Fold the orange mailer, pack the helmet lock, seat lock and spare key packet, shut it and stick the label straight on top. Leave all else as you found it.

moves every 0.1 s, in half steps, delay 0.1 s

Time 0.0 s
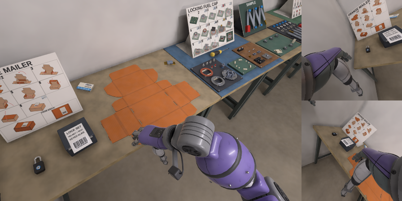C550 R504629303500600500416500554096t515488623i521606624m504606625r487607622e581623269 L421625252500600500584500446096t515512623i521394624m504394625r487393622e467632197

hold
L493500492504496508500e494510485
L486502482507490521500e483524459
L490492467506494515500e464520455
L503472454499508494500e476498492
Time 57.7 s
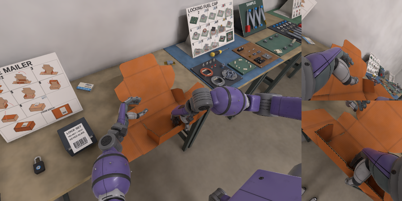C550 R542669353522595479431530565043t515517625i521573625m504575625r487577621e623627354 L495643361581523555552516416044t515483624i521424625m504424625r487423622e487618247

Rm500510502 L448508482457500513500
L457506487460500512500i500499500r500499500e462412516
L460506489463500512500e466402527
R503520502m500507502 L462508491467500510500e473400538
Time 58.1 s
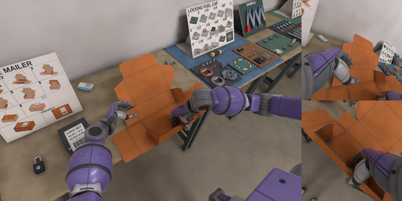C550 R542669353521596479430530565047t515517625i521578625m504579625r487577621e623627355 L484645357577547543552493415044t515483624i521424625m504423625r487423622e477598248

L462508491470500510500e482402547
Rm500506502 L463514492470500510500e494416554
L461528495467502510500e505438565
Rt500501500 L464548500471502511500e511472567
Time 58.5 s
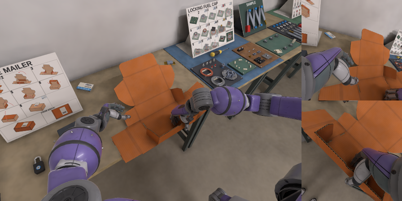C550 R542669353521596480430529566047t515517625i521578625m504579625r487577621e623628355 L476647354574559531553478418045t515483624i521423625m504423625r487423622e473579256

Rt500501499m501505501 L477570507
Ri500517500 L489572511495500504500
Rm501504502 L494560511
L511536516502498497500
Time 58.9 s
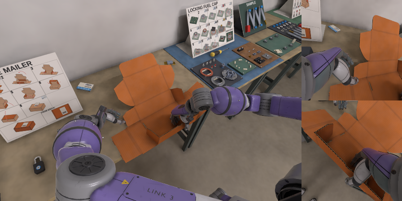C550 R542669353521596480430529566046t515517624i521578625m504579625r487577621e623628355 L471660354571566523553469421045t515483624i521423625m504423625r487423622e476581268

Ri500517500m500503501 L540520523507496488500
Ri500517500 L558502517508494486500
Rt500500501m500503501 L552480492507496491500
L546466467504498495500
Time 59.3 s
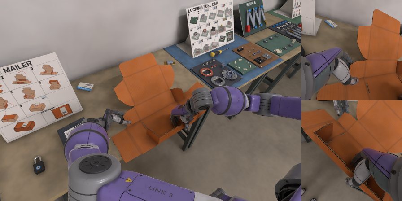C550 R542669353521596480430529565046t515517624i521577625m504579626r487577621e623628355 L478664358575561527553469421045t515483624i521423625m504423625r487423622e477586269

R503520502498500496500t500500501i500517500m500502501 L547462456i500501500
L554466463e487448465
L562470479i500503500e494448485
Rm501502501 L563476503e500462510
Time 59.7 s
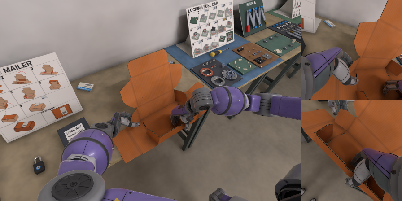C550 R542669353521596480430529565047t515516625i521577625m504579625r487577621e623628355 L489656350575559529554470421046t515483624i521421625m504423625r487423622e473577258

Rm501501501 L561482529e507470533
Ri500517500 L551492552i500503500e513486555
Ri500516500m500501501 L540504569e519502568
Rt500502500m500501501 L527520566e520518566
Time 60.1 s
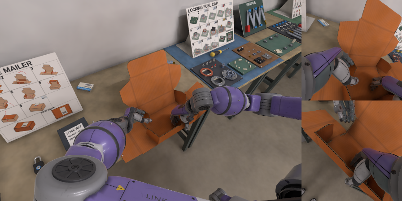C550 R542669353521596480430529565047t515516625i521577625m504578626r487577621e623627355 L501652355576559529554470421044t515483624i521425625m504423625r487423622e474570264

L517524559i500499500
Rt500502499m500500501 L511526539
L504514521i500498500
L495498491
